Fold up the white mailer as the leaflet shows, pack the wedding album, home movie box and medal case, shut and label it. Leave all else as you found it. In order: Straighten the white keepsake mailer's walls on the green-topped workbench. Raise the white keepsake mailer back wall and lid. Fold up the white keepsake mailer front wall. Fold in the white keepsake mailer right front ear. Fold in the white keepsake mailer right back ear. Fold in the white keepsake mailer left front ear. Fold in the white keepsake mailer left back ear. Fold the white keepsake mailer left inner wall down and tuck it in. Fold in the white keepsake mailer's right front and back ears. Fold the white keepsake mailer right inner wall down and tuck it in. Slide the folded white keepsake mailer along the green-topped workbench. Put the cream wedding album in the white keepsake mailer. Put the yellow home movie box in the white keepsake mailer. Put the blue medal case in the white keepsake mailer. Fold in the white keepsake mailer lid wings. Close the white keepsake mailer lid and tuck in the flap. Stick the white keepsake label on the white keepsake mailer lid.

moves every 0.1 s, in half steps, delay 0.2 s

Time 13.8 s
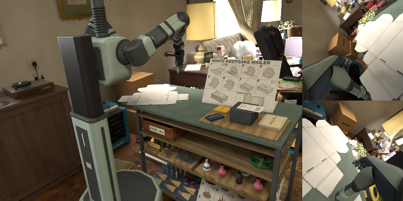C520 R538590632498599488515512598080t513490603i518589604m503590605r489590602e534506551 L445603652499599488485488402081t513510603i518411604m503411605r489410602e411493643

R503594527 L499586517500502500500
R503594524 L498586515
R501594526 L496580514
R501594526 L498554507
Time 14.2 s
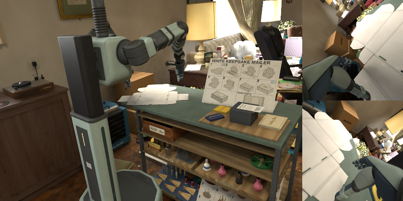C520 R538609637498599487515513598080t513490603i518589604m503590605r489590602e533519559 L445620656498599487485487402081t513510603i518411604m503411605r489410602e417507650

R500588524 L500528503
R499558514 L501514499501500501500
R500530503 L500510497
R500514497 L499504496500500500500
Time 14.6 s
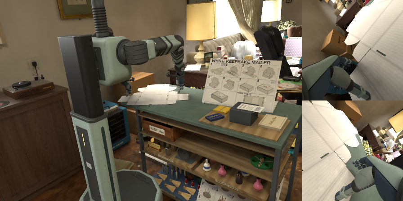C520 R539629643498599487515513598080t513490603i518589604m503590605r489590602e528537567 L445632659498599488484487402081t513510603i518411604m503411605r489410602e420518652

R499512496
R499508496 L500498497
hold
hold
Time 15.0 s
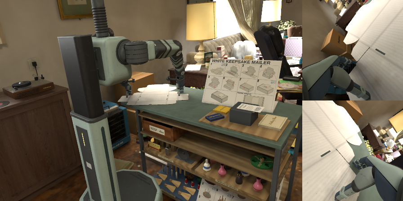C520 R539634644498599488515512598080t513490603i518589604m503589605r489590602e526542568 L445634658498599488484488402081t513510603i518411604m503411605r489410602e421520652

hold
Rm500502501
hold
L503498497
Rm500503500
hold
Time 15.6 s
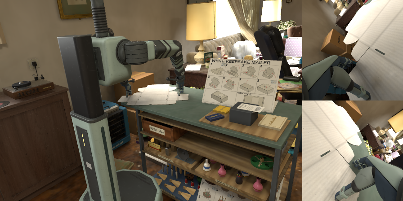C520 R539634644498599489515511598080t513490603i518589604m504588605r489590602e526542568 L445634658498599488484488402081t513510603i518411604m503411605r489410602e421520652

hold
R495508486 L501498489
R490508471496502501500m499504500 L504498478500502500500
R491508436496510501500e539480465 L509498468500510500500
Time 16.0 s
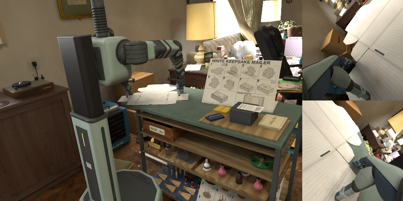C520 R539634644498599489515511598080t513490603i518589604m504588605r489590602e526542568 L445634658498599488484488402081t513510603i518411604m503411605r489410602e421520652

R493508402497518503500m500497501 L512498465500518500500
R495506384497522503500m500492502 L516496461500522500500
R495506384494524503500m500491503 L518494463500522500500
R493506388494524503500m500490503 L518496463500522500500e513506496
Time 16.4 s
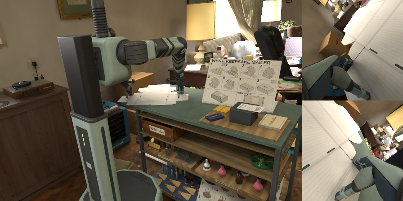C520 R537634634498599490522510597080t513490603i518590604m503598603r489590602e534537561 L447634653497599488478487403081t513510603i518411604m503411605r489410602e424520651

R491508388494524503500m500490502 L518498463500522500500
R489508386494522503500m500490502 L518500463500522500500
R488508385494522503500m500490502 L521500460500522500500
R488508387494524503500i500498501e525500440 L522500459500522500500
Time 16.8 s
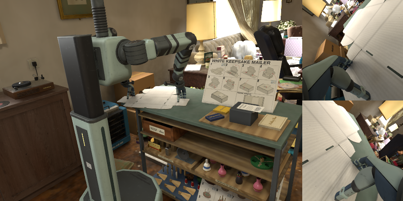C520 R536634612496600491538510592080t513490603i518590604m503593605r489590602e543531547 L450633645495599489462487408081t513510603i518411604m503410605r489410602e427520650

R485508387494524503500m500491502e522504440 L524502457500522500500
R483508389494522503500e519506440 L525502459500522500500
R481508391494522503500i499500500 L525502459499522499500
R479508390494524505500i500501500 L525500456499522499500
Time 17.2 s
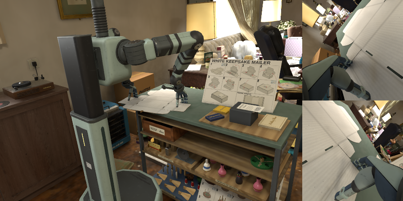C520 R534634592495600492551509586080t513490603i518589604m504590605r489590602e549529534 L454633638493599490449488415081t513510603i518411604m503410605r489410602e433522648

R482508398494522505500m499494501 L525500459500520500500m501501501
R492500434496514504500 L518494478500514500500m501502501
R503492476497502503500m498495501 L510484505
R484478506500488500500 L505466530506508492500m501501500
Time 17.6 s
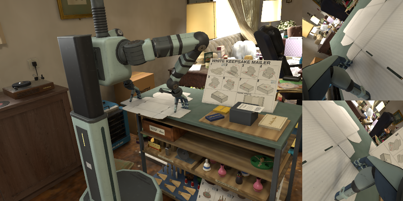C520 R531634569493600493566510575080t513489603i518589604m504588605r489590602e552530520 L460634628492599491435488425081t513510603i518411604m503410605r489410602e439523645

R457466517504476496500m500503500 L502456544511518482500m500499500
R444474518507468496500m501505499 L501464543510526481500
R445488514506464497500m501505499e502514487 L501480537507530483500
R450498513504462499500e502520487 L505492533505532485500
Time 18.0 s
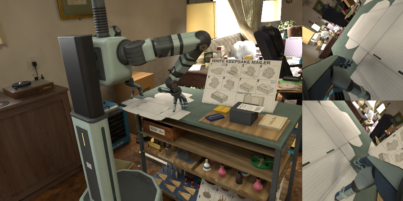C520 R529631567494600493562510578080t513489603i518588605m503584606r489590602e552528518 L463629631495600495429493429081t513510603i518411604m504411606r489410602e430517648

R451500514506462500500e502518493 L507496532502536485500
R451500514506462500500m500501500e501520501 L505500530501536486500
R451500514504462499500e501518507 L505500530502538485500
R451500514504462499500 L504502529502538487500
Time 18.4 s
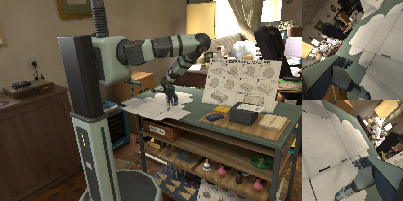C520 R518629570497600495539505592080t513489603i518588605m504589605r489590602e552532516 L464625639507600499416505447081t513510603i518411604m504410606r489410602e411518655

R451502514506462500500 L506502527502536487500
R450502513506462500500 L506504527502536487500
R451502511504462499500 L506504527501536489500
R453500513504462499500 L506504527501536489500
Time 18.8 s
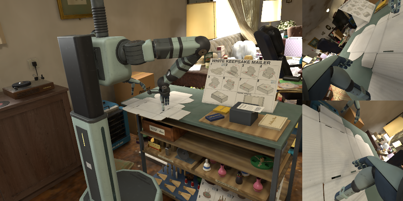C520 R506629574499600498509502600080t513489603i518588605m504590605r489590602e552535518 L466625647518598496404516476081t513510603i518411604m504410606r489410602e403521656

R455500513504464499500 L506504527501536489500
R468500507503476500500 L506504527501536489500
R487500501501490501500 L507502529499536487500
L508502527499536487500
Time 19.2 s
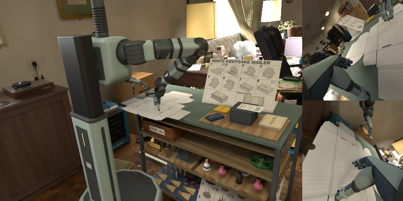C520 R496629578500600501481499598080t513489603i518588605m504590605r489590602e551537525 L468626653524597492403525502081t513510603i518411604m504410606r489410602e402525657

L507502526501536489500
L507504526502536487500
L507504529502536487500
L508502527501536489500
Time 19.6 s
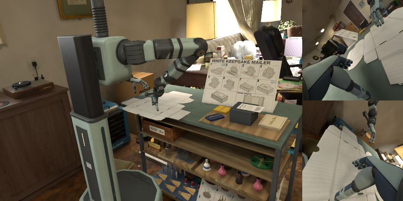C520 R494629578499600502476498597080t513489603i518588605m504590605r489590602e551537526 L469626659529594484410533528081t513510603i518411604m504410606r489410602e404533657

L507502526501534489500
L503502516502522493500
L500500506500508497500
hold
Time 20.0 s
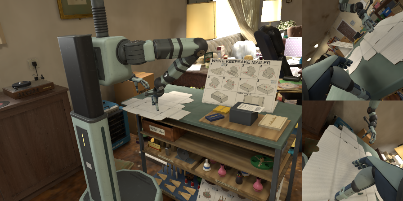C520 R494629578499600502476498597080t513489603i518588605m504590605r489590602e551537526 L471627665533592477424540551081t513510603i518411604m504410606r489410602e407547656

hold
hold
hold
hold
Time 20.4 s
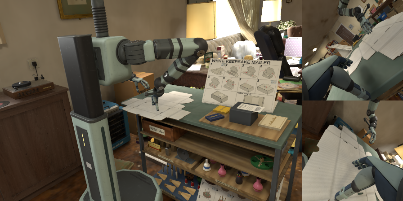C520 R494629578499600502476498597080t513489603i518588605m504590605r489590602e551537526 L471628666533591475426541554081t513510603i518411604m504410606r489410602e407550656

R499500499
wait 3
Lt512493502i501495498m500498499
Lt538470498i502488494m500488497r499495498
Lt549445484i503476484m500475491r498486494
Lt534428467i504476482m500468484r497475485
Lt502431461i503481483m500479488r497480488
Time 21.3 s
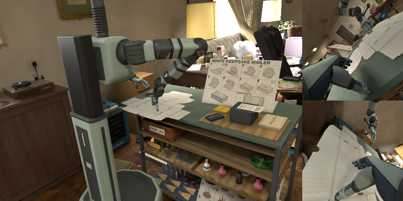C520 R494629578499600502476498597080t513489603i518588605m504590605r489590602e551537526 L471628666533591475426541554081t529502605i519406602m503406605r489409602e407550656

Lt485455473m500489492r498484487
Lm500494494
Lt489493499r499495495
R500500500 L499500499t493497500
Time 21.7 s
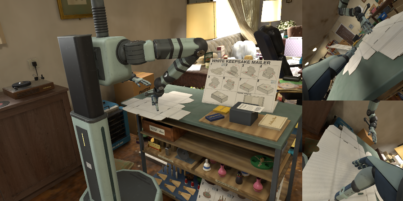C520 R494629578499600502476498597080t513489603i518588605m504590605r489590602e551537526 L471628666533591475426541554028t559420565i522384586m503375590r486383587e407550656

R497510505 L503518503503502500500t496498500
R494522514500502500500 L508540509t498499499
R492528518 L512552513500504500500
R492526518501502499500 L511550515500502500500
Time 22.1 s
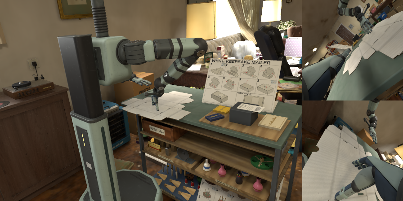C520 R494630579499600502476498597080t513489603i518588605m504590605r489590602e551538527 L472629666533591476427541555024t548413563i522382585m503371586r485378582e407552655

R492516509507502493500 L501534507
R493508498512500486500
R493508493515500484500
R495508491517500482500m500501500
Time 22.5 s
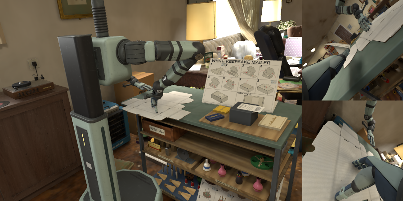C520 R493635583501600504478496597080t513489603i518588605m503588605r489590602e549543531 L474639669532591475428541556023t547413562i522382585m503371586r485378582e410569648

R498508491518500484500t502502501
R499510490518500484500t503503501
R500510492512500489500t504503501
R503510495506500495500
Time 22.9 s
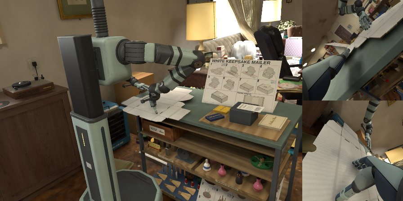C520 R492635582513598515477488597080t510488602i518588605m503590605r489590602e548554527 L474639669532591476427541556024t547413562i522382585m503371586r485378582e410569648

Rt505503501
Rt506503502m500498501
Li500497497
Rt506504502
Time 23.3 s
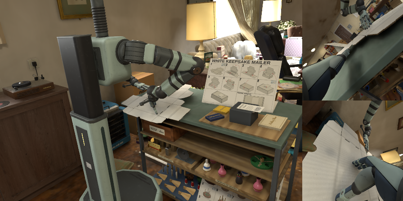C520 R491635582517596520477484596080t510488602i518588605m503591605r489590602e547560525 L474639669532591476427541556024t547413562i522382585m503371586r485378582e410569648

Rt507504502m500498500 L507500493
Rt507505502 L541512480i500498497
L576522459
Rt507505502 L591518440
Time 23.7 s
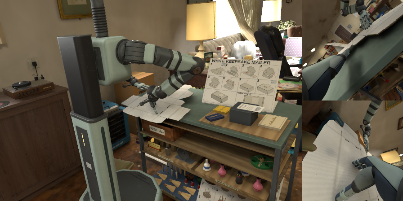C520 R492635582517596520476484596080t511488603i518588605m503591605r489590602e547559525 L474639669532591476427541556025t547413562i522380582m503371586r485378582e411569648

Rm500497501 L590510430i501499498
Rt507505502 L585502427i501499498
R500512497499500501500t507505502 L577500431
R501514499490500509500 L548498454
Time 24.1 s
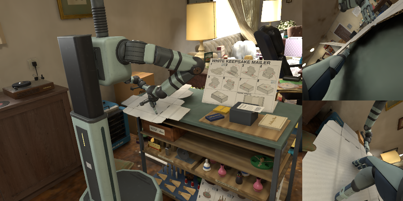C520 R492635582517596520476484596080t512489603i518588605m504591605r489590602e547559525 L489643659532591475427541556025t547413562i522380583m503371586r485378582e421571644

R504518502480500520500e513438526 L517494480500502500500
R508522503475500523500t508506502m500496502e508434533 L502478482500514500500
R508526500472502520500e499452535 L502460469500528500500
R507526496481502503500 L504454459500534500500
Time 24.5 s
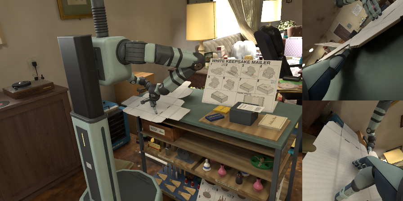C520 R492635582513598517476487596080t512488603i518588605m503591604r489590602e549552528 L502643648532591476427540556024t547413562i523381584m503371586r485378582e428568643

R503526492492502485500t507509503 L501460453500532500500
R500526492497502476500 L496466447500530500500t500499499
R500526492497502473500t506510503 L492472443500528500500
R499528493499502472500 L485484441500520500500t502499498
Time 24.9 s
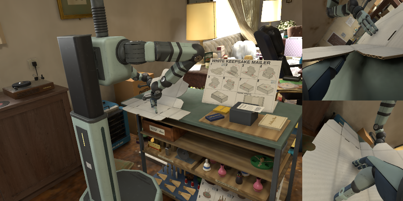C520 R492635583507600506477496597080t513487602i518588605m505589604r489590602e549545533 L503635640526591469442540570024t545413563i523381584m503371586r485378582e432562644

R502528493499502472500t506510503m498498502 L479496441500512500500t505500498
R502528493499502472500t507511504 L473508443501506501500t506501498
R505528493499502474500t507512504m498498503 L470518452503502503500
R507526493497502481500 L467528457504500502500t506502500
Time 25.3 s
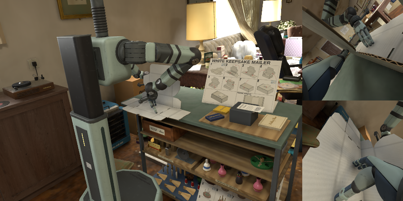C520 R491635583525596509477497597080t512487602i517589604m504589605r489590602e546550539 L500631627521591466453540578022t542411562i523381584m503371586r485378582e436553645

Ri502500500 L469530471505500503500t506503501
Rt507512503m499499501 L490504509t506503501
Rm500499501 L513474553503498500500t506503502
Ri503501500 L521470580501492499500t504503502
